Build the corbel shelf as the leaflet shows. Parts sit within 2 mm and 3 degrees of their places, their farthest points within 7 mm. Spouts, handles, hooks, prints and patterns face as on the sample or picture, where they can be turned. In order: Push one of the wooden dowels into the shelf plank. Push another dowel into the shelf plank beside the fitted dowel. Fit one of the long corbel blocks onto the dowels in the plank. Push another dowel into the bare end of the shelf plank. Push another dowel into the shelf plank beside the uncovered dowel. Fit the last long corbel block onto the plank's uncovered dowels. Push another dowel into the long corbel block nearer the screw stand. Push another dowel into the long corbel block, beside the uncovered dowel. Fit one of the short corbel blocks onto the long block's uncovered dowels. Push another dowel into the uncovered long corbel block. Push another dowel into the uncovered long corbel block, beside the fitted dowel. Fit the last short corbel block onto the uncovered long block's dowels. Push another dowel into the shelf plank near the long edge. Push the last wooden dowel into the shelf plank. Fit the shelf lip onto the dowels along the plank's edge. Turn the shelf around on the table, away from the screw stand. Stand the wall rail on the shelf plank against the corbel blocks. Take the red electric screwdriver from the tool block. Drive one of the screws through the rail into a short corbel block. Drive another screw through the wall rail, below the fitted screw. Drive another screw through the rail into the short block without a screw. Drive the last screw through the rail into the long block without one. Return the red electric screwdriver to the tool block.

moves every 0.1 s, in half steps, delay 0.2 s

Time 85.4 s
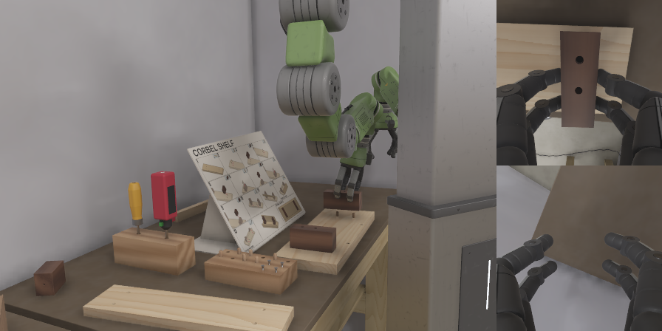C510 R612567646499599514400500492058t518463647i518537647m482537647r482463646e618529564 L567585574480598506541503591030t519523642i518476643m482476643r482523643e544533502

L497512497506504502500
L498508495
hold
L499500497
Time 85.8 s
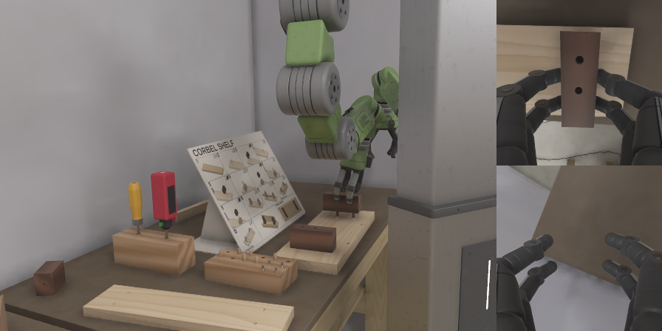C510 R612567646499599514400500492058t518463647i518537647m482537647r482463646e618529564 L566587574479597508543502590030t519523642i518476643m482476643r482523643e543534501

L499504497
L499506497
L499506497
hold
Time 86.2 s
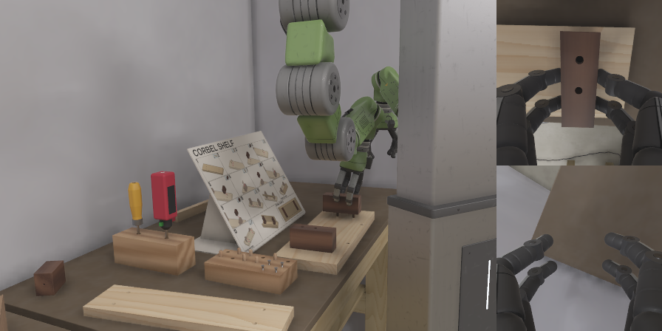C510 R612567646499599514400500492058t518463647i518537647m482537647r482463646e618529564 L566588574479597508543501590030t519523642i518476643m482476643r482523643e543534500

hold
hold
L499502497
L499508497
L499516497t499451466i501562441m501562443r501439441
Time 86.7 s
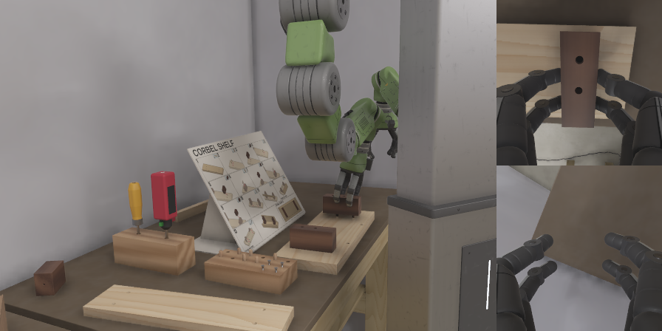C510 R612567646499599514400500492058t518463647i518537647m482537647r482463646e618529564 L566588574479597508543501590030t519522642i518476643m482476643r482523643e543535500

L499522497
L499526497
L499530497i501562442m501563444r501440443
L499530497t501451465m500562444r500439444
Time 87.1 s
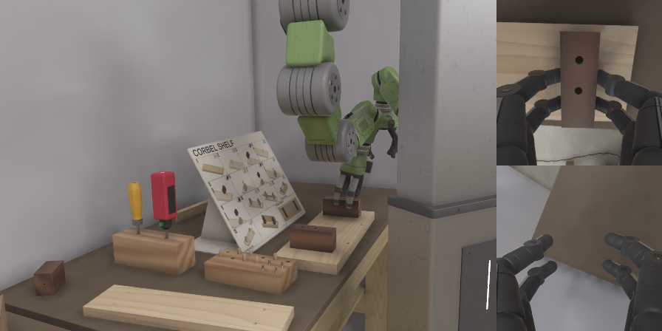C510 R612567646499599514400500492058t518463647i518537647m482537647r482463646e618529564 L566591574479597509542501591030t518522642i518476643m482476643r482522643e543535500

L499528497
L498528495
hold
hold
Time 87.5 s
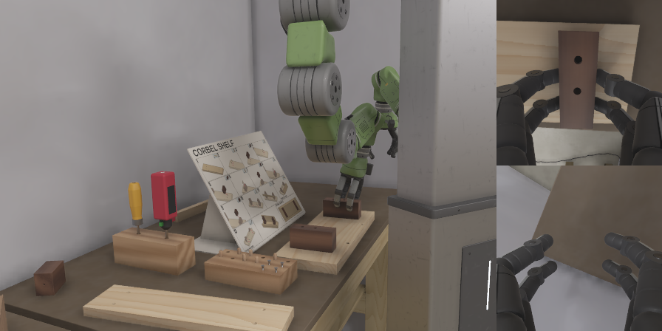C510 R612567646499599514400500492058t518463647i518537647m482537647r482463646e618529565 L566592574479597509543500590030t520521641i518475642m482475642r482521642e543536501

L496508494
L497492492t498453467i500564445r500441446
L496490494
hold
L500490496
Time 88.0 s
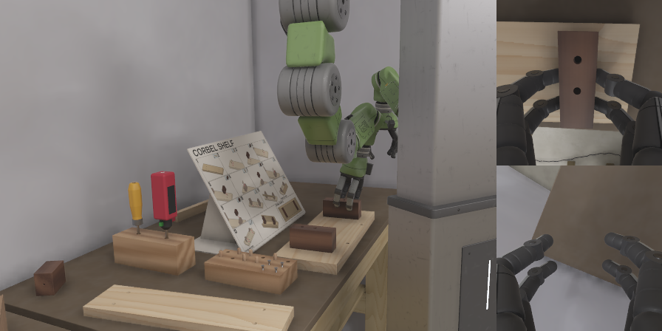C510 R612567646499599514400500492058t518463647i518537647m482537647r482463646e618530565 L566592574479597508543502590030t519521641i518475642m482475642r482521642e543536501

hold
hold
hold
L500498500t501456471i500561451m500561451r500443453
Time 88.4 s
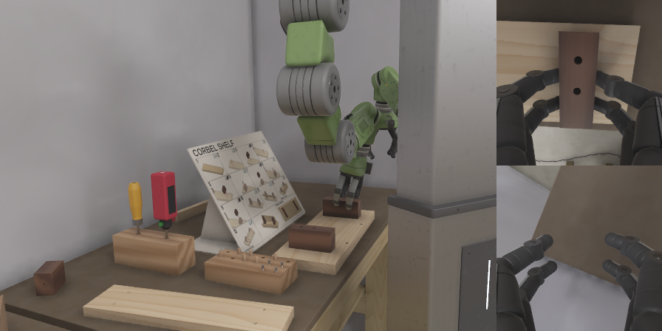C510 R612567646499599514400500492058t518463647i518537647m482537647r482463646e618529564 L566591573479597509543501590030t517521641i518475642m482475642r482521642e543536500

L497502501t501477491i500535486m500535486r500468486
Lt500501500i500501500m500501500r500499500
Li500499500m500499500r500501500
Lt499501499
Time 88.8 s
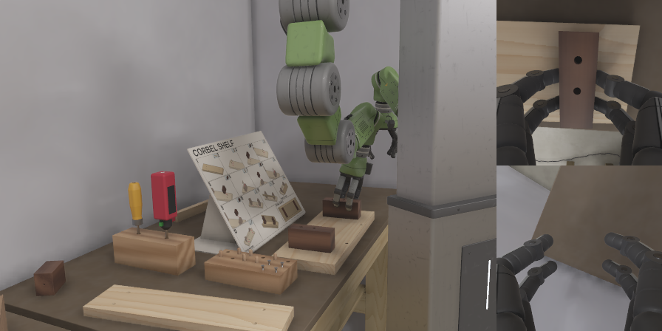C510 R612567646499599514400500492058t518463647i518537647m482537647r482463646e618529564 L566591574479597509543501590031t518521642i518475643m482474643r482521642e543536500

Lt500501499i500499499m500499499r500500499
Lt500502500i500498500m500498500r500501500
Lt500502500m500498500
Lr500501500
R509498493500502500500 L499494497m500499500
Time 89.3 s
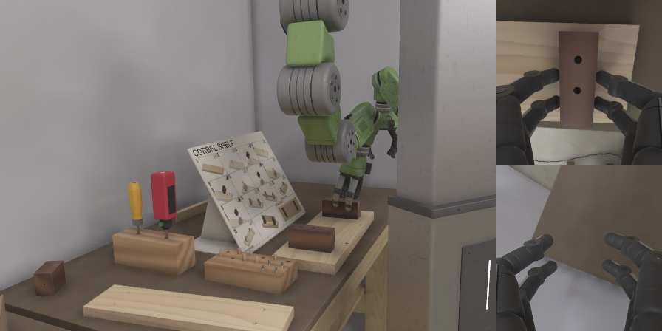C510 R612567646499599514400500492058t518463647i518537647m482537647r482463646e618529564 L566591574479597508543501590038t518525642i518471643m482471643r482524643e543536500

R522498487500506500500 L499486497i500501500m500501500
R540498479500510500500 L500474496t500501501i500499501m500500501r500503501
R558498471500516500500 L500462496t501504505i500498504m500499504r500503504
R576500463500520500500 L501450498t501498504i500504503m500504503r500497503
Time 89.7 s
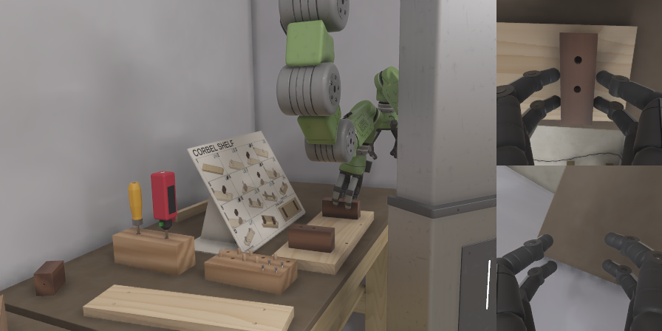C510 R615567645499599514400500495058t518463647i518537647m482537647r482463646e619530563 L566589574479597509543501590039t517526642i518471643m482470643r482525643e543535500

R588500459500522500500 L501446498t501493503i500509502m500509502r500492502
R593500458500522500500 L499456497t500490501i500511501m500511501r500489501
R591500458499522497500 L499470497t500494500i500511500m500511500r500496500
R581498462499522497500 L498484499t500495500i500505500m500505500r500495500
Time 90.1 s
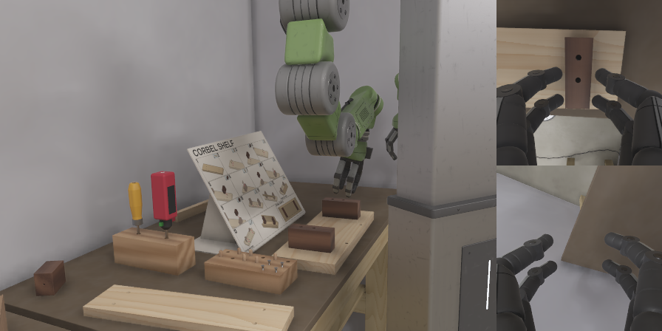C510 R632567637501599514400499510058t518463647i518537647m482537647r482463646e624532557 L566579574479597509543501590033t518523646i518475647m482475647r482523646e543532501

R566500467498518499500 Lt500499499i500502499m500502499r500498499
R545500477500512500500 Lt500490497i500513495m500513495r500485495
R527498485501508498500 Lt500499500i500502500m500502500r500499500
R514498492 Lt500492497i500513495m500513495r500488495
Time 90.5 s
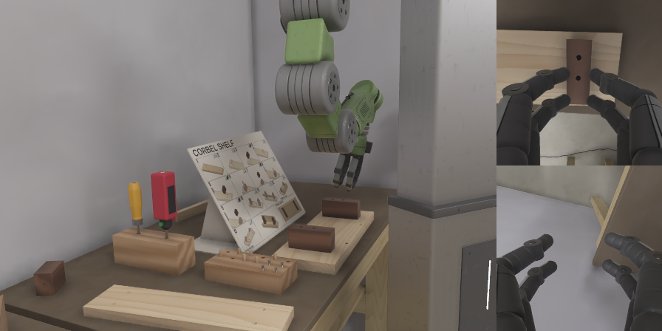C510 R648567630503599513403499523058t518463647i518537647m482537647r482463646e629534552 L566576574479597509543501590020t518518646i518482647m482482647r482518646e543530501

Lt500503502i500495503m500495503r500506503
Li500496502m500496502r500505502
hold
hold
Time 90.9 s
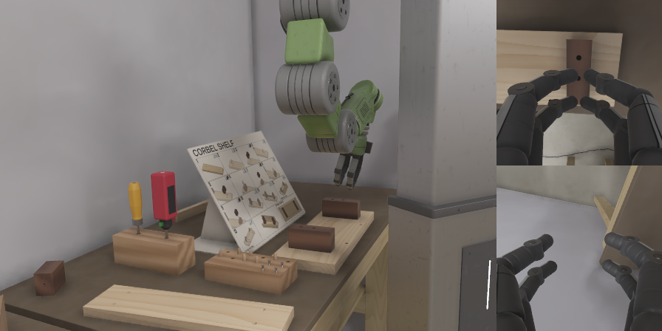C510 R652567629504599514404500526058t518463647i518537647m482537647r482463646e630534551 L566576574479597508543501590008t518513645i518489645m482489645r482511644e544530502

Lt500501500
R497498497 Lm500499500
hold
R497496497
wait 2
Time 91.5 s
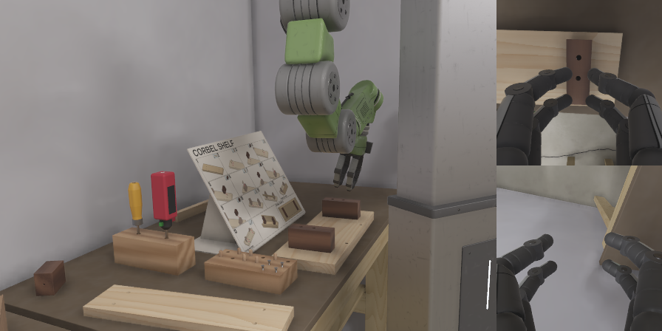C510 R652567629504599514404500526058t518463647i518537647m482537647r482463646e630534551 L566576574479597508543501590017t518516647i518484647m482484647r482516646e544530502

hold
B500500503
B499502512
B497504524
L498498495 B495506537
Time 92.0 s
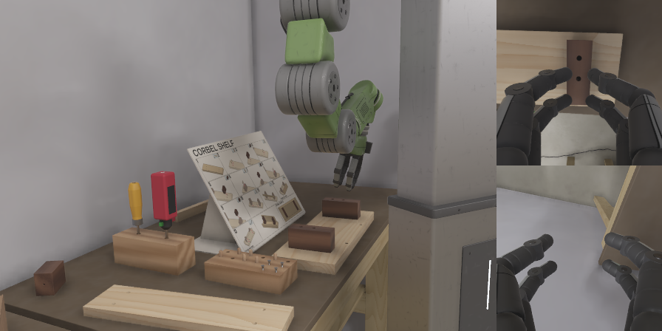C510 R650567629504599514403500526058t518463647i518537647m482537647r482463646e630534551 L565576574479597508542501591017t518516647i518484647m482484647r482516646e543530501

R496496494 B494508548
B493510558
B491511566
B490511571
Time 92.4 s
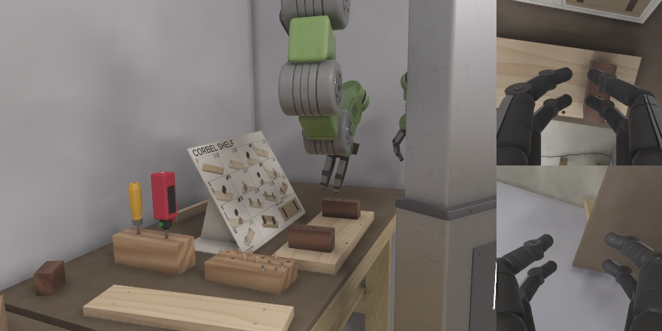C510 R634567632502599514401500516058t518463647i518537647m482537647r482463646e621534553 L555576569478597506533501594017t518516647i518484647m482484647r482516646e540530494

B490511575
B491512577
B491512575
B491511571
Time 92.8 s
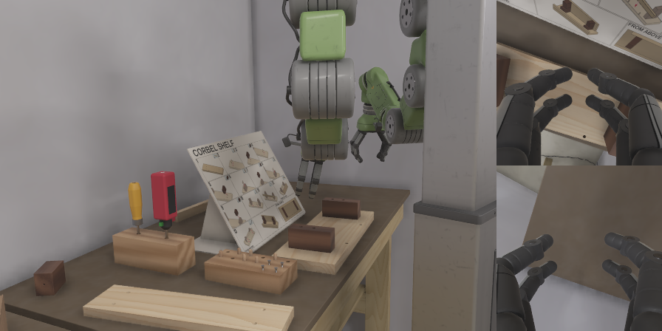C510 R594567633499599514400500492058t518463647i518537647m482537647r482463646e603534553 L533576552477597501510501600017t518516647i518484647m482484647r482516646e536530479

B491510565
B493509558
B494508549
B495506538
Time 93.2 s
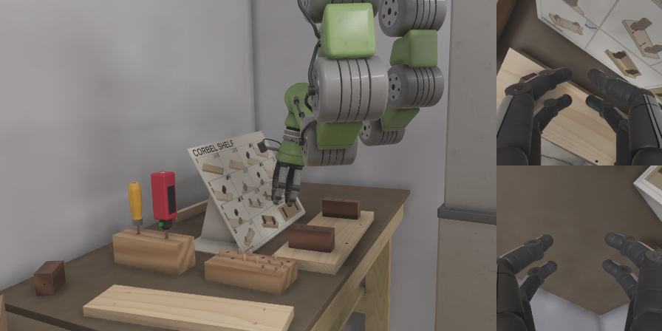C510 R560567626496599514404500471058t518463647i518537647m482537647r482463646e585534549 L517576534478597496489501599017t518516647i518484647m482484647r482516646e536530463

B497504525
B499502512
hold
hold
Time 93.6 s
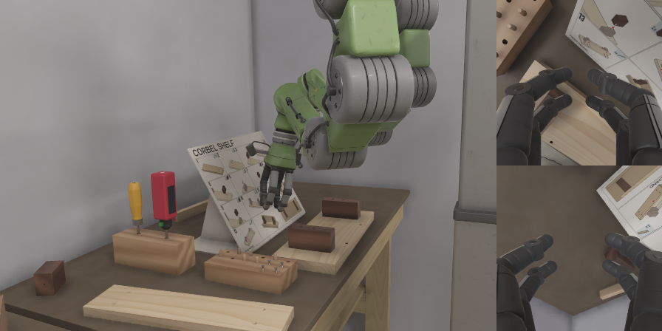C510 R544567620495599513408500462058t518463647i518537647m482537647r482463646e575534546 L510576524478597494479501598017t518516647i518484647m482484647r482516646e537530454

hold
hold
hold
L490500486501500496500
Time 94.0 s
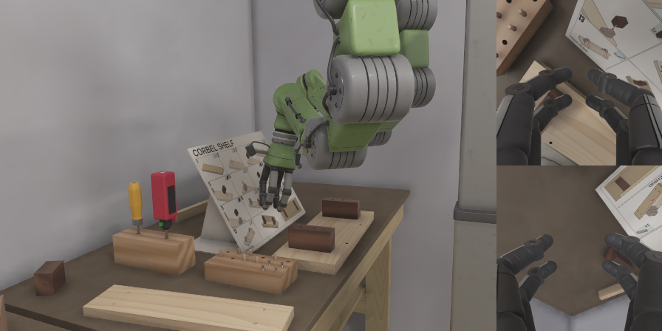C510 R544567620495599513408500462058t518463647i518537647m482537647r482463646e575534546 L510576524478597494479501598017t518516647i518484647m482484647r482516646e537530453

L480500473503498493500
L462502453504496489500
L445502436506496483500
L432504421507494477500
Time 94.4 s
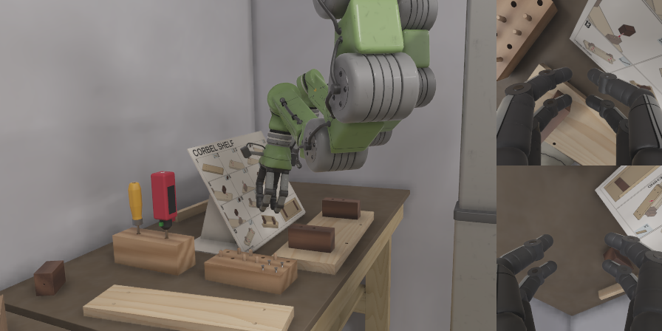C510 R544567620495599513408500462058t518463647i518537647m482537647r482463646e575534546 L507577521482598495478501597017t518516647i518484647m482484647r482516646e536531451

L423506409507494475500
L428516415507494475500
L438526427506494479500
L456536447503496486500
